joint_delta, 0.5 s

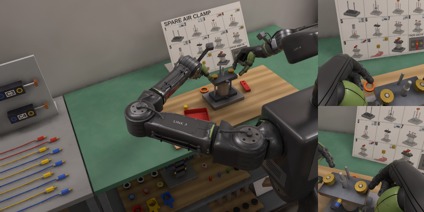R joints 116 47 -116 115 68 -34 98, 508 -61 150, 1 61 -79, 100 0 1, 19, tips 15 23 125, 15 71 125, 6 43 74, -10 40 66, -21 39 60. L joints 96 47 -92 107 71 -46 84, 539 64 151, 0 -61 -79, -100 -1 1, 19, tips 15 -23 124, 15 -71 125, 6 -43 74, -10 -41 66, -22 -39 60. Torso joints 365. Base. Camera -442 588 910, 75 -22 -63, -38 -92 -12

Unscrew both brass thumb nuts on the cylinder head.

R488457518487478484543501i500500501m500500500r500500500l500500499 L511459487497469494554501t501500500i500500500m500499500r500500500l500500499 B500500500
